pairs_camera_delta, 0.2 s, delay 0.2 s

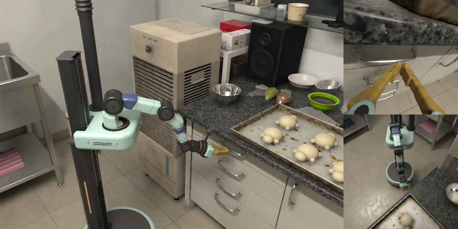R 261 178 1458, 91 18 38, 26 48 -84, 0. Camera 1593, 0 -87 -50

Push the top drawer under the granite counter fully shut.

position x=-43 y=+14 z=-37 rotation rx=+0.0 ry=+0.2 rz=-0.4 grip=+60
